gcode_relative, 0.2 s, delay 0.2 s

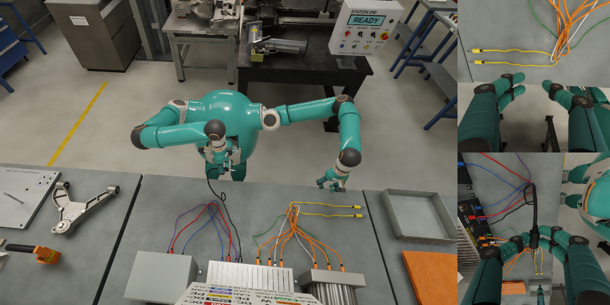R 355 31 1195, 0 10 -99, -100 1 0, 11, tips 0 -13 144, 12 15 146, -12 14 146. L 344 497 1074, 0 -1 -100, 0 -100 1, 26, tips 0 22 145, 12 -22 147, -12 -21 146. Base. Camera 849 95 1972, -59 -5 -80, -8 100 0

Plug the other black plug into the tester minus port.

T1 G91 G1 X19.6 Y-44.6 Z-29.1 A0.1 B-0.1 C-13.5 S0.0
T1 M100 (thumb) 0.0 1.1 0.2
T1 M100 (middle) 0.0 1.0 0.1
T2 G91 G1 X0.0 Y0.0 Z0.0 A0.0 B0.0 C0.0 S26.5
